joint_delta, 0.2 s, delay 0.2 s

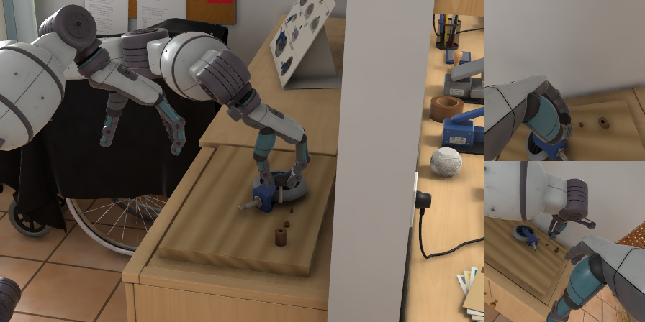R joints 137 62 -66 121 -100 97 -122, 652 -246 256, 1 2 -100, 100 -2 1, 119, tips 21 -12 152, 30 128 154, 6 128 154. L joints 133 3 -82 65 57 -93 76, 920 -157 142, 0 -1 -100, -95 -31 1, 22, tips 21 -35 153, 30 -78 155, 6 -76 154. Torso joints 283. Camera 984 -1634 916, -9 89 -45, 100 10 0

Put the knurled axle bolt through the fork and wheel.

R443463476492391452690469t500517501i500482501m500483500 L522504460468525351722485t501491498i500507498m500502499
